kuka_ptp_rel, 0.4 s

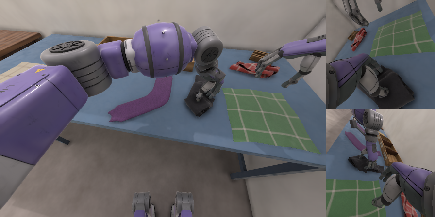R joints 98 83 -47 101 109 -74 -32, 486 -359 142, 0 0 -100, 66 75 0, 62, tips 15 9 124, 21 86 125, 4 86 125, -13 86 121. L joints 119 2 -86 81 76 -66 16, 503 -174 32, -8 15 -99, -43 89 17, 51, tips 15 -14 124, 21 -79 125, 4 -80 125, -13 -80 122. Torso joints 281. Base. Head 0 54. Camera 197 0 373, 59 0 -81, 0 -100 0

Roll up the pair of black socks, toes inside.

R: GRIP(61.9)
L: PTP_REL {A1 -0.25, A2 0.60, A3 -0.13, A4 1.16, A5 -1.19, A6 0.93, A7 0.76}
L: GRIP(38.8)
L: SET_thumb({thumb_x 0.0, thumb_y -4.5, thumb_z 0.0})
L: SET_index({index_x 0.0, index_y 4.3, index_z 0.0})
L: SET_middle({middle_x 0.0, middle_y 4.1, middle_z 0.0})
L: SET_ring({ring_x 0.0, ring_y 5.3, ring_z 0.1})
